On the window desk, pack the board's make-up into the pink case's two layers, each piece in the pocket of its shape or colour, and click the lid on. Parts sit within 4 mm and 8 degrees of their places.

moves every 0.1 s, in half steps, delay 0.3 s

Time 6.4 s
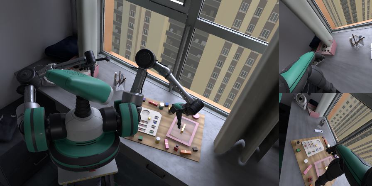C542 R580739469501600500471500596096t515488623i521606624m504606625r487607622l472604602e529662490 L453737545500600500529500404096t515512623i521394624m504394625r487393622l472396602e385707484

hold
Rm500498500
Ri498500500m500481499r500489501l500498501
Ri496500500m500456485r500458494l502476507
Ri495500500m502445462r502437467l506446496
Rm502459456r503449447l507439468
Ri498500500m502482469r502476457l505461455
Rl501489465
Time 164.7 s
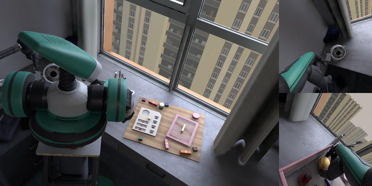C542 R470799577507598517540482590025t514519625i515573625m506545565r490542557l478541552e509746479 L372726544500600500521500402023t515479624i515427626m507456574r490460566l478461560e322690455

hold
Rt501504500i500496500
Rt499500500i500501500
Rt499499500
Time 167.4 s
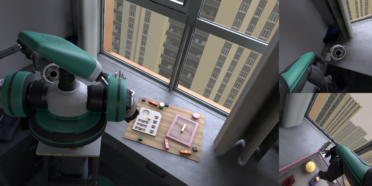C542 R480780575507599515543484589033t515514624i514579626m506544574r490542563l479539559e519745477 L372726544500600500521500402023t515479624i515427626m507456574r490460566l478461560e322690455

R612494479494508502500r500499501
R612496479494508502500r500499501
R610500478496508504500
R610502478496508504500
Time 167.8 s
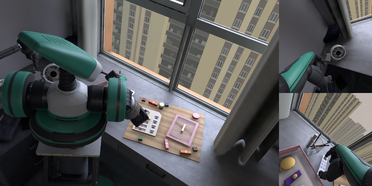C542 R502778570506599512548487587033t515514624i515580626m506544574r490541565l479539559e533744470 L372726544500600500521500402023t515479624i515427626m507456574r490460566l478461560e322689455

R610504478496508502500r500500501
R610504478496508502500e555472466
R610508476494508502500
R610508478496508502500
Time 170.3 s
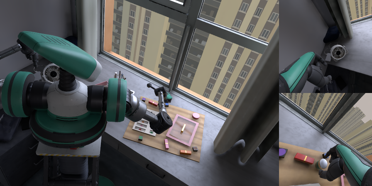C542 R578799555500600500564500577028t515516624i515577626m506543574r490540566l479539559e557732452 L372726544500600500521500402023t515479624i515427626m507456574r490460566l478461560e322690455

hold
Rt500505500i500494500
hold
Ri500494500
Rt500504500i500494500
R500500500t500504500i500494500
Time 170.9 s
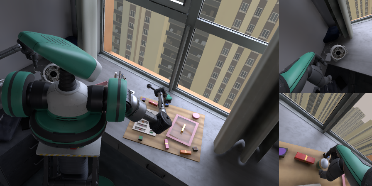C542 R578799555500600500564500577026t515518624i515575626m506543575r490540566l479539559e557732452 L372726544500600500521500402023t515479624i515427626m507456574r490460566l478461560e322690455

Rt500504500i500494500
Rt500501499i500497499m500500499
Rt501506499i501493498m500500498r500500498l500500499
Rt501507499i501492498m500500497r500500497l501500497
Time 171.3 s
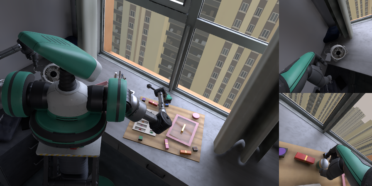C542 R578799555500600500564500577019t515522625i515569626m506543575r490540566l479539559e557732452 L372726544500600500521500402023t515479624i515427626m507456574r490460566l478461560e322690455

Rt501508499m500500497
Rm500500497r500500497l501501497
Rm500500497r500500497
Rm500500497l500500498
Rm500500497r500500497l500500498
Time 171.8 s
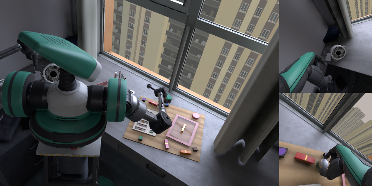C542 R578800555500600500564500577018t515522624i515568625m506544571r490540563l479539557e557732452 L372726544500600500521500402023t515479624i515427626m507456574r490460566l478461560e322690455

hold
Rm500500497r500501498l500501498
R500492500
R500474500
R492454499m500501499r500501499l500501499
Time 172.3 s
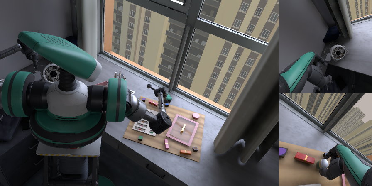C542 R578800555500600500564500577018t515522624i515568625m506544567r490540559l479540554e557732452 L372726544500600500521500402023t515479624i515427626m507456574r490460566l478461560e322690455

R478440498500496500500
R454436496500490500500
R426438494500484500500
R402448492498480500500
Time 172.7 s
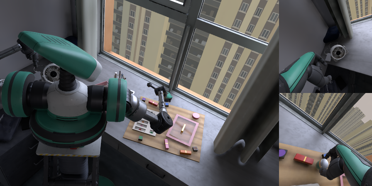C542 R577794555500600500564500577019t515522624i515568625m506544565r490542558l478541552e559730451 L372726544500600500521500402023t515479624i515427626m507456574r490460566l478461560e322690455

R390458491498476500500
R386468491498476500500e502496496
R384472491500476502500
R384476491500474502500
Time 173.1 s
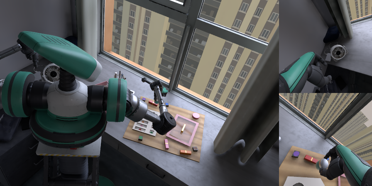C542 R562782554501600500555499584019t515522624i515568625m506545565r490542558l478541552e561728448 L372726544500600500521500402023t515479624i515427626m507456574r490460566l478461560e322690455

R385480489500474502500
R384482491498474500500
R382484491498476500500
R382488491500476502500
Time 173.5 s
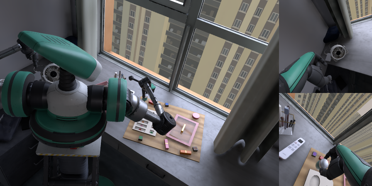C542 R539777552501600500539499592019t515522624i515568625m506545565r490542558l478541552e560729449 L372726544500600500521500402023t515479624i515427626m507456574r490460566l478461560e322689455

R382492491500476502500
R384494491500474502500
R382494491500474500500
R384498491500474500500
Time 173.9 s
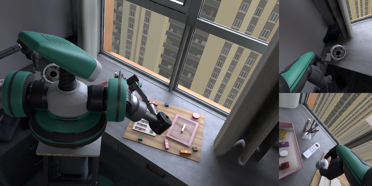C542 R516773550500600500523500597019t515522624i515568625m506545565r490542558l478541552e554735453 L372726544500600500521500402023t515479624i515427626m507456574r490460566l478461560e322689455

R382502491500474502500
R388508491500476502500e453522534
R394512492500478500500e453520532
R416520494500482500500
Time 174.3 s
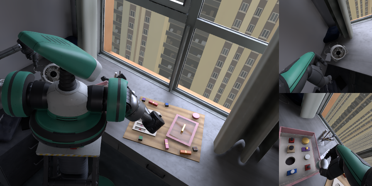C542 R492773548501600500505500600019t515522624i515568625m506545565r490542558l478541552e545741460 L372726544500600500521500402023t515479624i515427626m507456574r490460566l478461560e322689455

R444532494500488502500t499508499
R472548496500494502500
R490564497
R498568500
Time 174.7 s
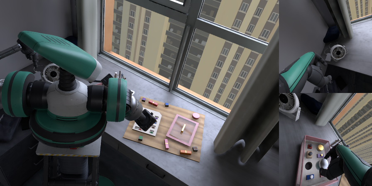C542 R473776546501600500491500600019t515522624i515568625m506545565r490542558l478541552e537744465 L372726544500600500521500402023t515479624i515427626m507456574r490460566l478461560e322689455

R502560500
R502540500
R500518500
hold
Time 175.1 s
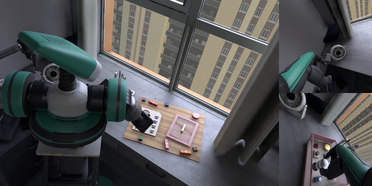C542 R470788546500600500489500599019t514523625i515568625m506545565r490542558l478541552e535746462 L372726544500600500521500402023t515479624i515427626m507456574r490460566l478461560e322689455

hold
Rt501507498
hold
R500502500
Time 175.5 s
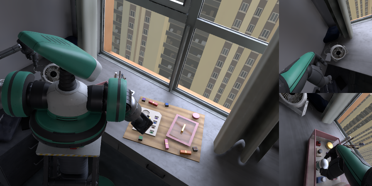C542 R470792546500600500490500599019t514523625i515568625m506545565r490542558l478541552e535747461 L372726544500600500521500402023t515479624i515427626m507456574r490460566l478461560e322689455

R498504502498500500500
R498508502
R500510502
R500512500
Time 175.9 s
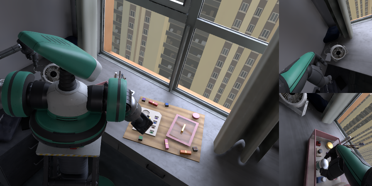C542 R470792546500600500490500599019t514523624i515568625m506545565r490542558l478541552e535747461 L372726544500600500521500402023t515479624i515427626m507456574r490460566l478461560e322689455

R500514498
R500516498
R500518500
R500516500
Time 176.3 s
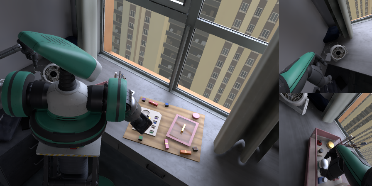C542 R470795546500600499490501599019t514523624i515568625m506545565r490542558l478541552e534747461 L372726544500600500521500402023t515479624i515427626m507456574r490460566l478461560e322689455

R500512500
hold
hold
hold
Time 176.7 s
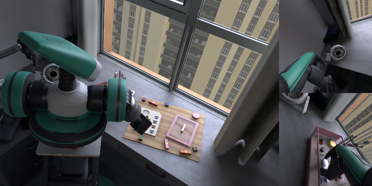C542 R470798546500600499489501599019t514523624i515568625m506545565r490542558l478541552e533748461 L372726544500600500521500402023t515479624i515427626m507456574r490460566l478461560e322689455

Rt501504499i501496499
R502500500t500501500i500499500
Rt500499500i500501500
Rt500498500i500502500
Rt500498500i500502500
